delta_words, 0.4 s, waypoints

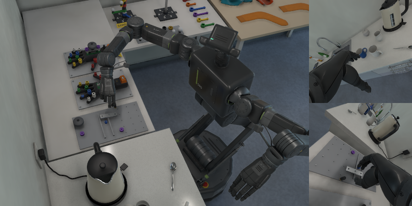R -183 1307 1038, -9 99 -8, 19 -6 -98, 34, tips 15 23 124, 24 72 125, 6 72 125, -10 40 65, -21 39 59. L 356 1052 480, 0 100 0, 83 0 55, 96, tips 15 12 123, 21 -106 124, 4 -106 125, -13 -107 122, -28 -104 102. Base. Camera 2250, 3 78 62, 100 -4 0

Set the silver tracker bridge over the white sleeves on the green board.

R right 3 down 45 near 34 ccw 8 tipleft 3 close 4t500502500i500498500m500498500r500500502l501500501 L right 0
